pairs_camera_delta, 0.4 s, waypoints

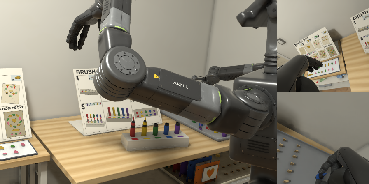R 324 52 1802, -11 92 37, -28 -38 88, 2, tips 15 34 124, 17 58 125, 7 44 64, -10 42 57, -22 41 52. L -142 -133 975, -8 97 25, 81 21 -55, 96, tips 15 12 123, 21 -106 124, 4 -106 125, -13 -107 122, -28 -104 102. Base. Camera 543, 8 -97 -25

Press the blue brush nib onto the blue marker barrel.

R: position x=-39 y=+5 z=-94 rotation rx=-1.4 ry=-3.4 rz=-1.3 grip=-2 thumb thumb_x=+4 thumb_y=+16 thumb_z=-6 index index_x=+2 index_y=-16 index_z=-6 middle middle_x=+0 middle_y=+1 middle_z=-1 ring ring_x=+0 ring_y=+0 ring_z=-1 little little_x=+0 little_y=+1 little_z=-1 | L: position x=+0 y=+1 z=+0 | base forward=+0 left=+0 turn_left=+0.0
